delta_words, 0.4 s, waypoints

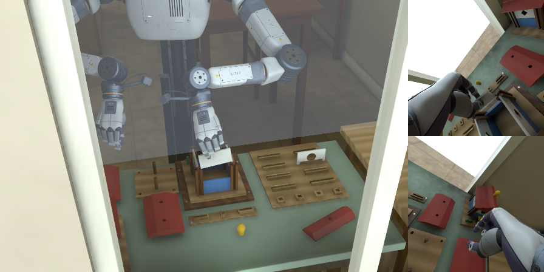R -287 865 1203, 0 100 0, -7 0 -100, 11, tips 15 28 125, 15 65 125, 6 43 74, -10 40 66, -21 39 59. L -21 897 1185, 19 98 2, -7 0 100, 0, tips 18 -38 124, 17 -56 124, 6 -43 74, -10 -40 66, -21 -39 60. Base. Camera 1066, -2 57 82, 100 4 0

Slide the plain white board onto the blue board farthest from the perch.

R right 0 close 1t500500500i500500500m500500500r500500500l500500499 L left 2 down 6 tipleft 1t500496499i500504499m500500500r500500500l500500500 B500500500
